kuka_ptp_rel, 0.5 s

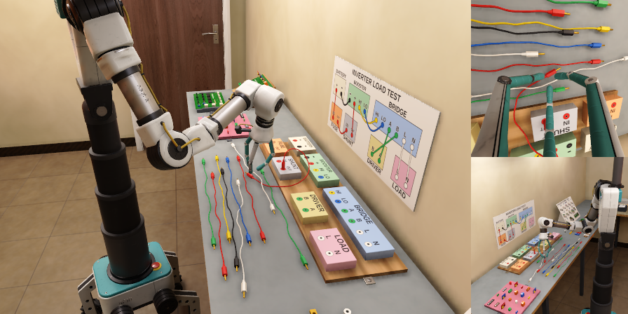R joints 12 24 -18 105 43 -102 -12, 467 -207 48, -4 27 -96, 78 61 14, 26, tips 0 -19 200, 17 10 200, -16 10 199. Torso joints 524. Base. Camera -107 -1194 703, 40 79 -47, 89 -46 -2

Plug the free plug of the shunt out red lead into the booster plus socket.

PTP_REL {A1 0.05, A2 1.37, A3 -0.19, A4 -1.05, A5 1.50, A6 1.49, A7 -0.62}
GRIP(26.0)
